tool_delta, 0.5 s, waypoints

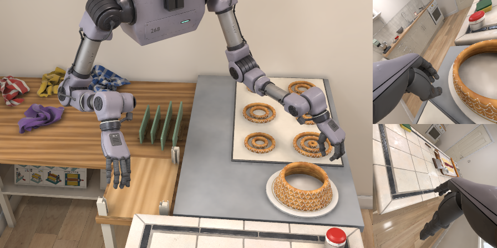R -247 1001 1121, -25 96 -16, 53 0 -85, 96, tips 15 -12 123, 26 105 124, 5 106 125, -16 106 122, -40 102 103. L 491 1140 1353, 1 100 0, -72 0 69, 20, tips 15 -29 124, 22 -64 125, 5 -65 125, -11 -40 66, -27 -38 59. Base. Camera 1253, -2 59 81, 100 3 0

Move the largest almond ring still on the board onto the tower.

R500500500500500500500t500500500i500500500m500500500r500500500 L375556547500500500499t500500500i500500501m500500500r500500500l500500500 B500500500
